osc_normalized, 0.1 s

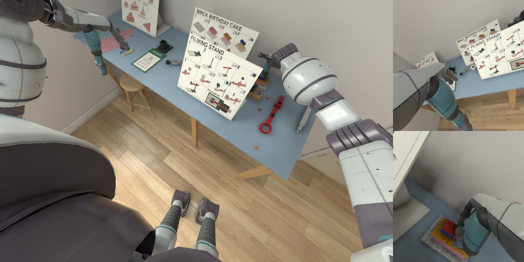R 948 -175 59, 7 8 -99, 98 -20 6, 2, tips 24 41 132, 27 72 134, 9 56 79. L 491 449 346, 0 0 -100, -100 0 0, 119, tips 21 14 152, 30 -130 154, 6 -130 154. Base. Camera 160 19 680, 39 13 -91, 31 -95 0

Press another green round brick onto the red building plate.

[-0.002, 0.005, 0.013, 0.000, 0.000, 0.000, 1.00, 0.000, 0.000, 0.000, 0.000, 0.000, 0.000, 0.000, 0.000, 0.000, 0.000, 0.000, 0.000, 0.000, 0.000, 0.000, -1.00, 0.000, 0.000, 0.000, 0.000, 0.000, 0.000, 0.000, 0.000, 0.000, 0.000, 0.000, 0.000]
